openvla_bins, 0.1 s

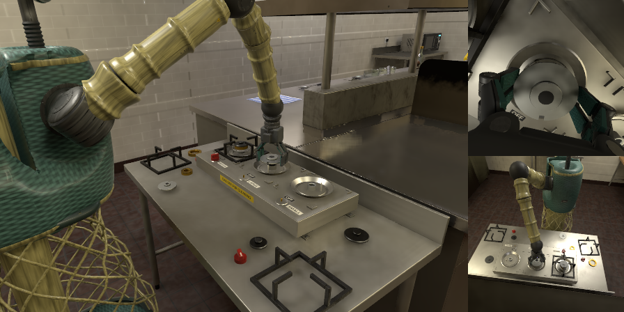R 159 18 1349, 4 92 39, 84 18 -52, 98. Base. Camera 1475, -3 -92 -38

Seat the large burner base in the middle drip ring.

128 130 129 128 128 128 200 128 128 128
